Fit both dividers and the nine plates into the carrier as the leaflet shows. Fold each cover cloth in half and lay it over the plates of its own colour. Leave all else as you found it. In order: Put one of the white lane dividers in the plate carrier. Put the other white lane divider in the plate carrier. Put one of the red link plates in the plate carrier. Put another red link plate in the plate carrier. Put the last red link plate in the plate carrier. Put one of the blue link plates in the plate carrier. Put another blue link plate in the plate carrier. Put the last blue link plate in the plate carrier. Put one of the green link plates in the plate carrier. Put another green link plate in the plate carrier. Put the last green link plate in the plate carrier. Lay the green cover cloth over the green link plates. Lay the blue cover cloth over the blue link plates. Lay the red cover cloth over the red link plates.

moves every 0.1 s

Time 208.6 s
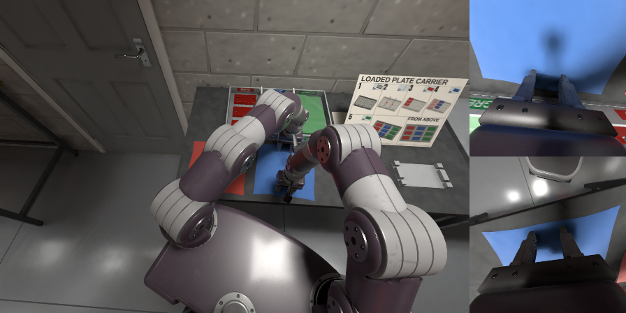C560 R553703326500600500401500514047e555581299 L561704375500600500401500513046e527597338

L500501500
R500502499500500500490
hold
R500502499500500500505 L500502500501500500494
hold
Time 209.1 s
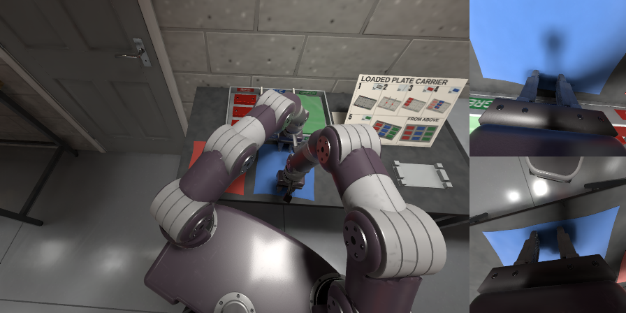C560 R553703326500600500401500514037e555581300 L561704375500600501401500513036e528598338

R500501499 L499501499
hold
R500502499500500500495 L499502499500500500496
hold
L499501499
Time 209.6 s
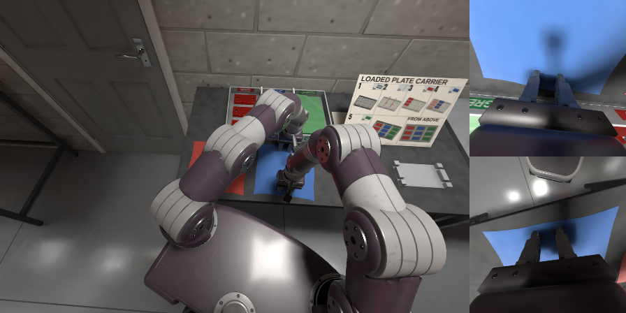C560 R553703326500600500401500514033e555581300 L561704375500600501401500513033e527597338

R500501499
R500501499501500500495 L499502499500500500495
hold
R500502499500500500500
L500501499
